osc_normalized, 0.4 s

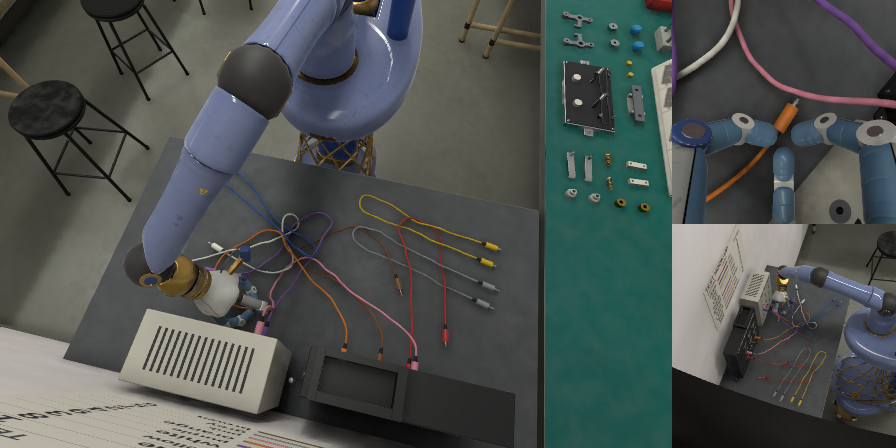R 614 -10 18, 0 55 -83, 89 38 25, 15, tips 0 -15 133, 13 8 133, -13 8 132. Base. Camera 727 165 809, -39 -7 -92, -22 98 2

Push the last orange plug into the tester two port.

[0.002, 0.006, -0.057, 0.006, 0.014, 0.000, 0.80, 0.000, 0.000, 0.000, 0.000, 0.000, 0.000, 0.000, 0.000, 0.000, 0.000, 0.000, 0.000]
